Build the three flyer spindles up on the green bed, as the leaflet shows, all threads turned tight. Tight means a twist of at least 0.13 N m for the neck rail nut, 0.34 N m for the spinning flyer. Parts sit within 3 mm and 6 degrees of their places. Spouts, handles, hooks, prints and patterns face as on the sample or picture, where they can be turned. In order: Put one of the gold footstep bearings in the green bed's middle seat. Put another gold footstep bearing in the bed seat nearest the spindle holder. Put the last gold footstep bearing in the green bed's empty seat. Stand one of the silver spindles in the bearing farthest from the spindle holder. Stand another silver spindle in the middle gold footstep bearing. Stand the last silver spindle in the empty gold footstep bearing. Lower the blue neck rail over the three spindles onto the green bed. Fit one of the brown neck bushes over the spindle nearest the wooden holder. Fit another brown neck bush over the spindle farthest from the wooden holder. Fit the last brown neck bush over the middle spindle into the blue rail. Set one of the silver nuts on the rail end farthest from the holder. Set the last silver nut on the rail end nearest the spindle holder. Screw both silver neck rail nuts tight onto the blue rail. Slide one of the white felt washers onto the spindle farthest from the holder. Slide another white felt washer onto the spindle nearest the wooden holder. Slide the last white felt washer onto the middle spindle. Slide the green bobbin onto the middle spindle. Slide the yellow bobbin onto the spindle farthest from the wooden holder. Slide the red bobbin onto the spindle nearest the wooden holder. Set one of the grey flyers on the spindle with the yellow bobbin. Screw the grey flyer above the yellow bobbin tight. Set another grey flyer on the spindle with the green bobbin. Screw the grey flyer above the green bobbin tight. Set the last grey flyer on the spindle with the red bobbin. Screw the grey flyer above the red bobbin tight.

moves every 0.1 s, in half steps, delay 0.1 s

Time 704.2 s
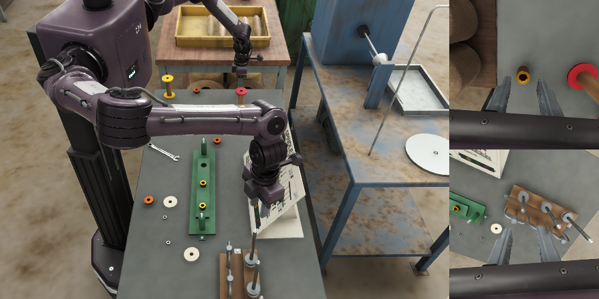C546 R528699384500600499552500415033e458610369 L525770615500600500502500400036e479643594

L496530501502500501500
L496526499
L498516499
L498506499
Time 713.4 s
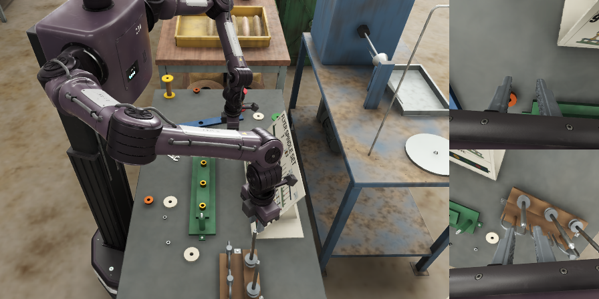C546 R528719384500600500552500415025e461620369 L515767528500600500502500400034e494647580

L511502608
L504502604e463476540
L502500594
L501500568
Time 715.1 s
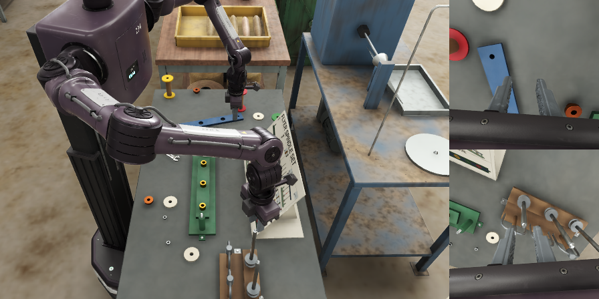C546 R528719384500600500552500415025e461620369 L518767556500600500502500400034e483641592

R497538497
R498546499
R496548499
R496544499
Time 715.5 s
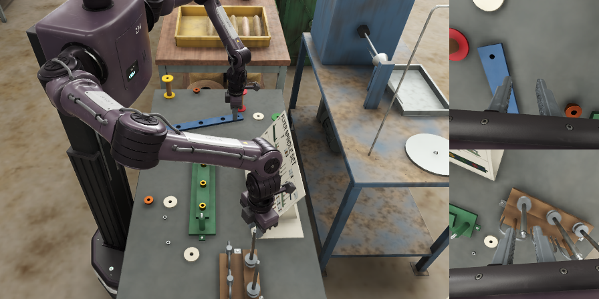C546 R528729384500600500552501415025e462625370 L518768556500600500502500400034e483641592

R496534499
R496522499
hold
R496502499
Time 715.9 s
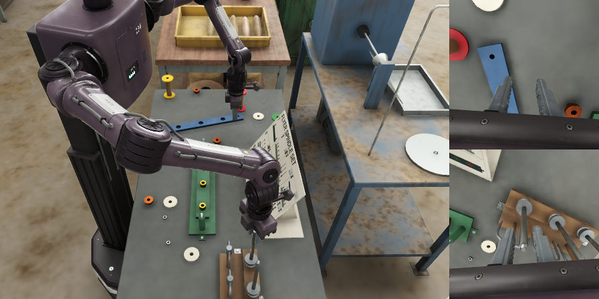C546 R528734384500600500552500415025e463628371 L518767556500600500502500400034e483641592

R498500499500500500475
hold
hold
hold
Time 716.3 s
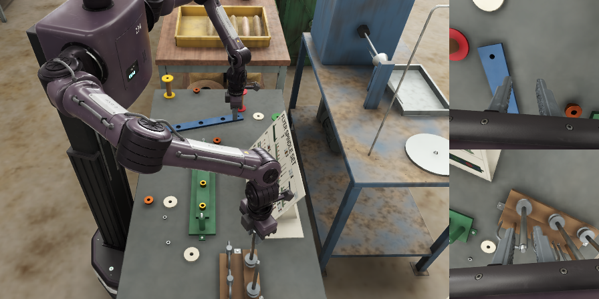C546 R528734384500600500552500415025e464628371 L518768556500600500502500400034e483641592

R496498499
hold
hold
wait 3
R496484499
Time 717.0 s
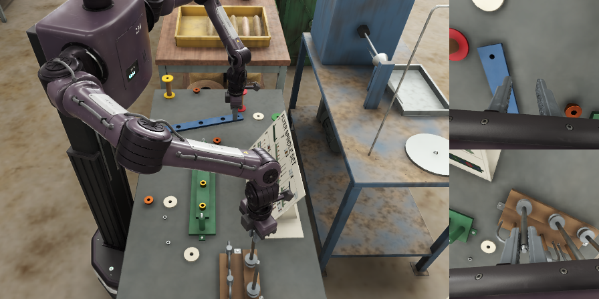C546 R528734384500600500552500415011e463628371 L518767556500600500502500400034e483641592

R496466499
R498446499
R498432501
R493426511
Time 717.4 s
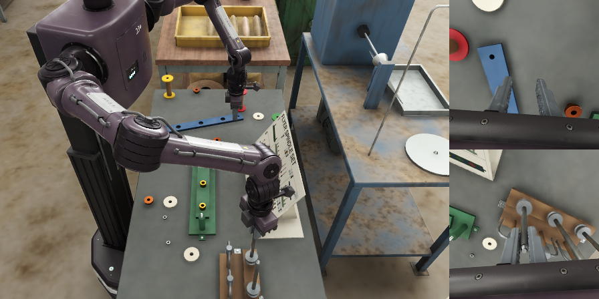C546 R528726384500600500552500415011e462623369 L518767556500600500502500400034e483641592

R485432525e490460497 L498498499
R474456551
R461480577
R455494594
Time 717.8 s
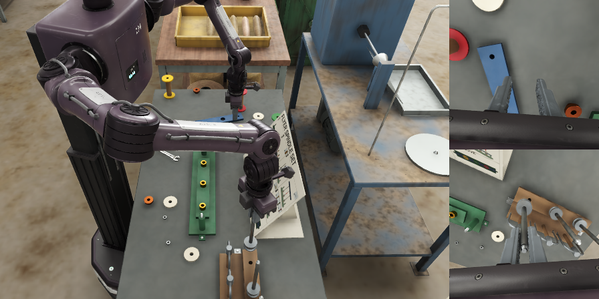C546 R524715392500600500552500415011e459617368 L518767556500600500502500400034e483641592

R453498599
R453502601
R453502601
R453500601
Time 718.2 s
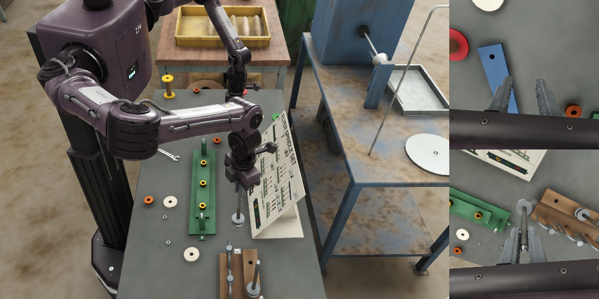C546 R515715414500600500552500415011e462618371 L518767556500600500502500400034e483641592

R451498601
R451500599e536500545
R451500601e540498554
R453500599e541488564
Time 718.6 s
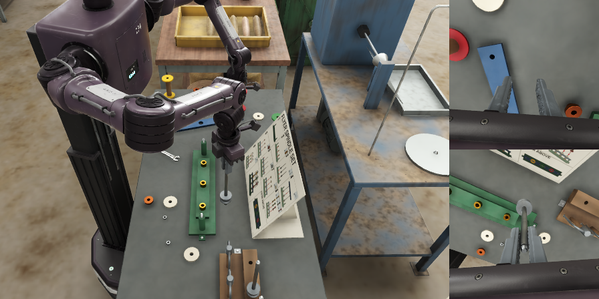C546 R506715434500600500552500415011e468619377 L518768556500600500502500400034e483641592

R453500599e540492568
R451500599e537500572
R451500599
R451498601
